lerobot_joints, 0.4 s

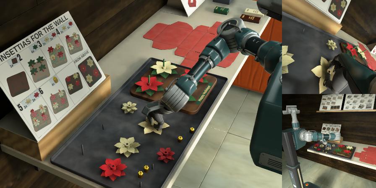R joints 79 46 -111 115 34 -83 116, 499 -163 6, 0 -1 -100, 85 -53 0, 5, tips 19 32 106, 18 59 108, 7 44 70, -10 40 62, -21 39 56. Torso joints 732. Base. Camera 32 806 955, 38 -71 -60, -88 -47 -1
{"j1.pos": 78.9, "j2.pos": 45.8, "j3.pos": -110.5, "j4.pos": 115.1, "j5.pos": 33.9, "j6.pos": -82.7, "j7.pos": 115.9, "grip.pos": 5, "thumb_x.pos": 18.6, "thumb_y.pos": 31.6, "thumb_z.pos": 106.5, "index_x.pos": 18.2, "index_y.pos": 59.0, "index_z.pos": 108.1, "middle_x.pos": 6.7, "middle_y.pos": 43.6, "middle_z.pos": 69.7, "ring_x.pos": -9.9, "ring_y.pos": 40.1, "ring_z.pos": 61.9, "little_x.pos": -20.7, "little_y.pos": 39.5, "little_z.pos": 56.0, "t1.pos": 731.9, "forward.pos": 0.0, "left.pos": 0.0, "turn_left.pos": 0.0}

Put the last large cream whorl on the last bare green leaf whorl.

{"j1.pos": 84.4, "j2.pos": 48.3, "j3.pos": -108.4, "j4.pos": 119.6, "j5.pos": 39.3, "j6.pos": -85.9, "j7.pos": 113.1, "grip.pos": 0, "thumb_x.pos": 18.3, "thumb_y.pos": 36.4, "thumb_z.pos": 103.5, "index_x.pos": 19.5, "index_y.pos": 51.0, "index_z.pos": 103.8, "middle_x.pos": 6.6, "middle_y.pos": 43.6, "middle_z.pos": 65.5, "ring_x.pos": -9.9, "ring_y.pos": 41.1, "ring_z.pos": 58.0, "little_x.pos": -20.7, "little_y.pos": 40.0, "little_z.pos": 53.0, "t1.pos": 730.4, "forward.pos": 0.2, "left.pos": -0.2, "turn_left.pos": 0.0}
